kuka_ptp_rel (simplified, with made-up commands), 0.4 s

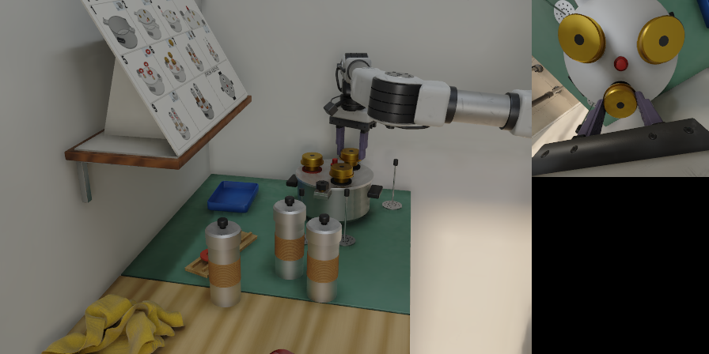R joints -21 96 92 94 84 88 -146, 729 -238 148, 0 0 -100, 96 -28 0, 52. Torso joints 669. Base. Camera 466 1092 633, 33 -86 -38, -94 -35 -1

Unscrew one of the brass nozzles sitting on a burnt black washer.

PTP_REL {A1 0.08, A2 -0.01, A3 -0.12, A4 -0.33, A5 -0.18, A6 0.18, A7 -13.25}
GRIP(67.2)
SET_torso({t1 -2.0})
